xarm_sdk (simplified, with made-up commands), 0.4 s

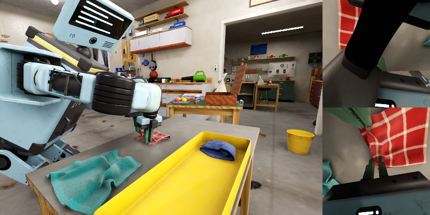R 444 -115 17, -12 8 -99, 84 54 -5, 13. L 397 -38 48, 8 -10 -99, -81 -58 -1, 2. Base. Camera 449 -814 302, 9 98 -18, 100 -9 -2
right.set_servo_cartesian([444.4, -115.2, 16.5, -176.9, -7.5, 122.3])
right.set_gripper_position(101)
left.set_servo_cartesian([396.5, -37.6, 48.3, -179.6, -7.2, -54.6])
left.set_gripper_position(15)
base.move(0.0, 0.0, 0.0)

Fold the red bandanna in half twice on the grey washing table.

right.set_servo_cartesian([450.2, -111.1, 15.4, -176.9, -7.4, 122.1])
right.set_gripper_position(12)
left.set_servo_cartesian([396.7, -37.6, 48.3, -179.6, -7.2, -54.6])
left.set_gripper_position(0)
base.move(0.0, -0.2, 0.0)
